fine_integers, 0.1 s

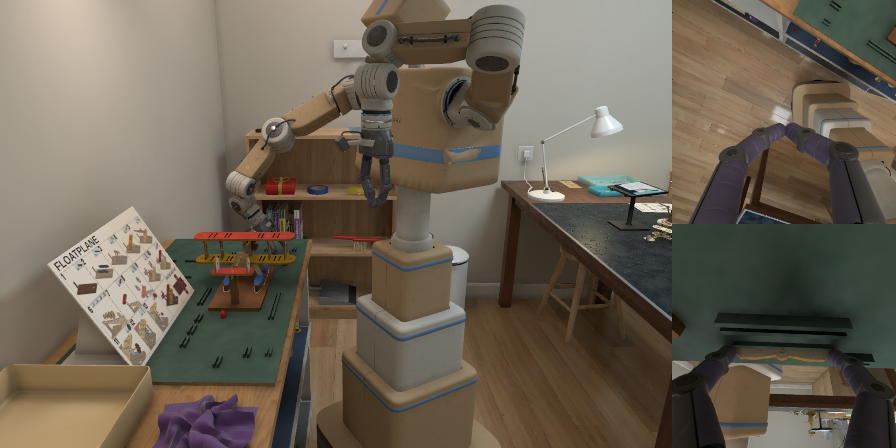R 273 -346 25, -50 29 -82, -50 -86 0, 96, tips 0 -59 147, 0 54 147. L 348 321 387, 0 0 -100, 0 -100 0, 0, tips 0 9 145, 0 -5 146. Base. Camera 891 1156 667, -45 -84 -31, -88 48 -1
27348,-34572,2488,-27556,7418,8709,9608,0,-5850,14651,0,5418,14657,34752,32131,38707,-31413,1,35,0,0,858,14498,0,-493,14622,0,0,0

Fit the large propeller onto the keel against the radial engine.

27369,-34544,2471,-27559,7403,8691,7994,0,-4500,14749,0,3381,14666,34771,32141,38698,-31415,1,47,18,0,632,14409,0,-83,14413,-2,-5,0
